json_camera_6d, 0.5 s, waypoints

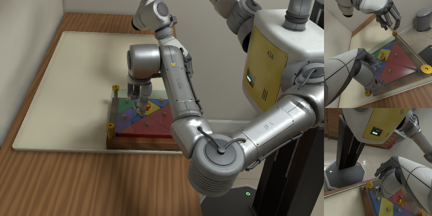R 57 -106 1340, -5 82 57, 71 43 -56, 37, tips 14 24 134, 26 77 135, 7 78 135, -11 44 71. L -63 1 1173, -6 87 49, 17 49 -86, 38, tips 14 -24 135, 25 -78 135, 7 -78 135, -11 -43 71. Base. Camera 810, 6 -82 -57
{"right": {"position": [0.057, -0.106, 1.340], "rotation": [0.706, -0.372, 0.602, 0.706, 0.432, -0.561], "gripper": 0.037, "thumb": [0.014, 0.024, 0.134], "index": [0.026, 0.077, 0.135], "middle": [0.007, 0.078, 0.135], "ring": [-0.011, 0.044, 0.071]}, "left": {"position": [-0.063, 0.001, 1.173], "rotation": [0.984, -0.029, 0.176, 0.167, 0.489, -0.856], "gripper": 0.038, "thumb": [0.014, -0.024, 0.135], "index": [0.025, -0.078, 0.135], "middle": [0.007, -0.078, 0.135], "ring": [-0.011, -0.043, 0.071]}, "base": [0.000, 0.000, 0.000]}

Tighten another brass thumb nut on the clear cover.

{"right": {"position": [0.048, -0.106, 1.337], "rotation": [0.389, -0.521, 0.760, 0.921, 0.252, -0.298], "gripper": 0.038, "thumb": [0.014, 0.023, 0.134], "index": [0.026, 0.078, 0.135], "middle": [0.007, 0.078, 0.135], "ring": [-0.011, 0.044, 0.071]}, "left": {"position": [-0.102, 0.002, 1.157], "rotation": [0.851, -0.233, 0.470, 0.521, 0.476, -0.708], "gripper": 0.038, "thumb": [0.014, -0.024, 0.135], "index": [0.026, -0.078, 0.136], "middle": [0.007, -0.078, 0.135], "ring": [-0.011, -0.043, 0.071]}, "base": [0.000, 0.000, 0.000]}
